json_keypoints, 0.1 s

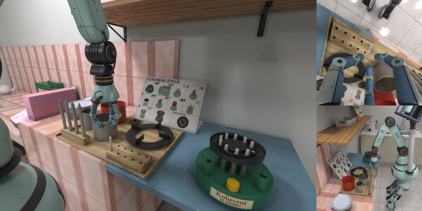R 314 45 161, 1 0 -100, 3 100 0, 30, tips 0 -23 147, 20 12 147, -20 11 146. Base. Camera -50 -365 406, 83 45 -32, 48 -88 1
{"arm": {"points": [313.3, 45.0, 280.8, 313.5, 20.6, 160.7, 315.1, 70.1, 160.9], "thumb": [0.0, -22.9, 146.9], "index": [19.7, 11.6, 146.9], "middle": [-19.5, 11.1, 146.2]}, "base": [0.0, 0.0, 0.000]}

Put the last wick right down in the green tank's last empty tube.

{"arm": {"points": [313.3, 45.0, 269.8, 313.6, 24.3, 149.7, 314.9, 66.5, 149.9], "thumb": [0.0, -16.9, 146.9], "index": [14.8, 8.6, 146.9], "middle": [-15.5, 9.1, 147.2]}, "base": [-0.1, 0.2, 0.000]}
